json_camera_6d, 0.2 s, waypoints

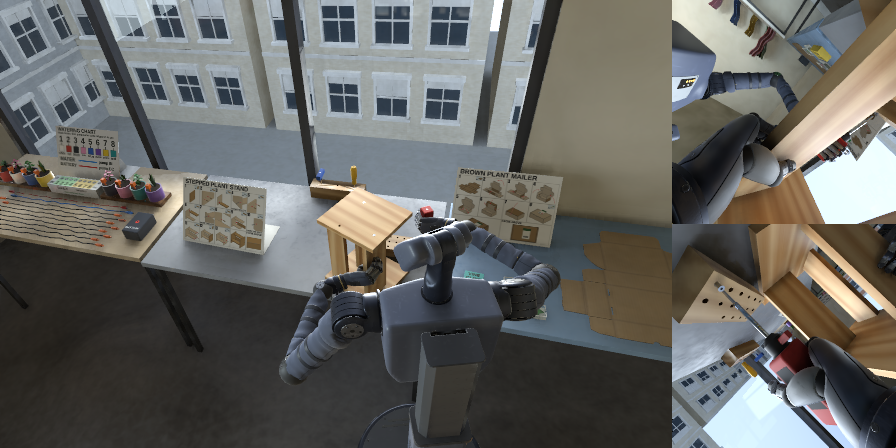R 346 -34 1809, -23 -58 78, -90 43 5, 0, tips 24 33 125, 21 47 113, 5 33 94, -8 32 94, -26 43 104. L 146 138 1651, 54 -75 39, -82 -34 46, 11, tips 16 -32 124, 22 -58 125, 4 -59 125, -12 -58 121, -27 -56 108. Base. Camera 2225, -8 -74 -67
{"right": {"position": [0.346, -0.034, 1.809], "rotation": [0.361, 0.696, 0.621, -0.903, 0.426, 0.048], "gripper": 0.000, "thumb": [0.024, 0.033, 0.125], "index": [0.021, 0.047, 0.113], "middle": [0.005, 0.033, 0.094], "ring": [-0.008, 0.032, 0.094], "little": [-0.026, 0.043, 0.104]}, "left": {"position": [0.146, 0.138, 1.651], "rotation": [0.215, 0.566, 0.796, -0.817, -0.343, 0.464], "gripper": 0.011, "thumb": [0.016, -0.032, 0.124], "index": [0.022, -0.058, 0.125], "middle": [0.004, -0.059, 0.125], "ring": [-0.012, -0.058, 0.121], "little": [-0.027, -0.056, 0.108]}, "base": [0.000, 0.000, 0.000]}

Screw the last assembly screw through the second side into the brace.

{"right": {"position": [0.346, -0.032, 1.810], "rotation": [0.363, 0.698, 0.617, -0.903, 0.428, 0.047], "gripper": 0.000, "thumb": [0.020, 0.054, 0.119], "index": [0.019, 0.033, 0.104], "middle": [0.006, 0.026, 0.078], "ring": [-0.006, 0.025, 0.085], "little": [-0.017, 0.036, 0.098]}, "left": {"position": [0.146, 0.139, 1.651], "rotation": [0.216, 0.567, 0.795, -0.820, -0.337, 0.463], "gripper": 0.000, "thumb": [0.023, -0.084, 0.088], "index": [0.019, -0.031, 0.110], "middle": [0.005, -0.048, 0.121], "ring": [-0.012, -0.054, 0.119], "little": [-0.026, -0.054, 0.108]}, "base": [0.000, 0.000, 0.000]}
